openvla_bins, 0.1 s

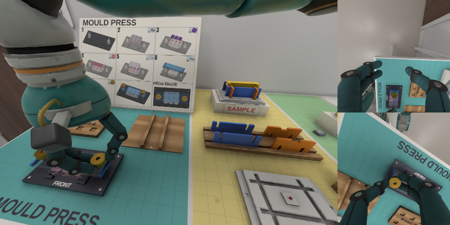R -126 81 228, 0 83 56, -90 24 -35, 17, tips 0 -17 145, 12 16 146, -12 18 146. L -428 -14 202, 0 82 57, 15 -56 81, 50, tips 0 34 146, 12 -33 146, -12 -32 146. Base. Head -12 34. Camera 242, 0 -82 -57

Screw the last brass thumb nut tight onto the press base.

128 128 128 128 165 154 3 128 128 128 128 128 128 128 128 128 128 128 128 128 128 128 101 128 128 128 128 128 128 128 128 128 128 128 128 128 128
